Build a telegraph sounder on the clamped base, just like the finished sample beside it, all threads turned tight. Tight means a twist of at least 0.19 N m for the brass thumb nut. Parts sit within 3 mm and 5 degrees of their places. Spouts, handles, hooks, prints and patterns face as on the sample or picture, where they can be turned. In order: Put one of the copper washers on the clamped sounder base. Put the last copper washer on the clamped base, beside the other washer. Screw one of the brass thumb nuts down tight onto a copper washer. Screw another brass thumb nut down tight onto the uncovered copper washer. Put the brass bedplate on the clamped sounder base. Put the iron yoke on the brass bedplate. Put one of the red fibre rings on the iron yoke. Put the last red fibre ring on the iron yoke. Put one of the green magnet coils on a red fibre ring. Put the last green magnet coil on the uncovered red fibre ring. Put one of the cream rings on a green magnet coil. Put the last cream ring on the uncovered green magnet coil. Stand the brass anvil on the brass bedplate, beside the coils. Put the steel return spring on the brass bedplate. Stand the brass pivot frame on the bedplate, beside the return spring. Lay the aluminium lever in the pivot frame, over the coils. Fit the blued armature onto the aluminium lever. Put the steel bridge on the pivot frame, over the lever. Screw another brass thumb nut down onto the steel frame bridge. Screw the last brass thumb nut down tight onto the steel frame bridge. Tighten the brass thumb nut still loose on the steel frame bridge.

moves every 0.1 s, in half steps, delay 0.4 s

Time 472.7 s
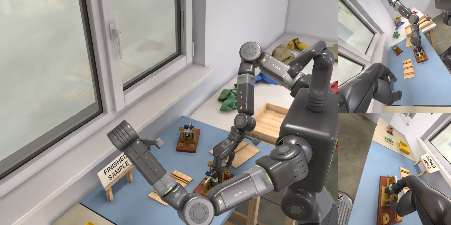C533 R549768549500600499404500472018t512532623i523561624m508567626r490540560l479541555e581674621 L471707488500600501475501403017t515476624i515431626m507457574r490460566l479460559e512708437

R508504525504620495500t498503500i500500501m496488496e458566429
R515504529506610494500t499500501i500501501m496489496e469550439
R522504529506586494500t499493502i501504501m495495497r500499502l500500501
R529504529508558493500t498485503i501510502m495502499r500499504l501498506
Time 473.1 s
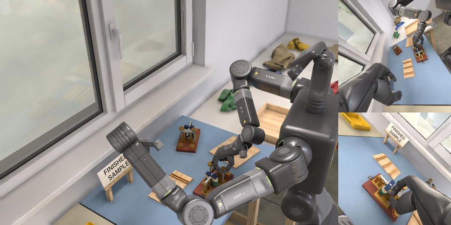C533 R547768546498600497415500552005t518543620i522558623m511567627r490541557l479541552e570692610 L471707487500600501476501403017t515476624i515431626m507457574r490460566l479460559e512708437

R524506513502528496500t495482503i501511501m497506500r500499507l500498504
Rt490485502i500507501m499506501
R502504496t491493500i500506501r500500504l500500502
Rt497498500
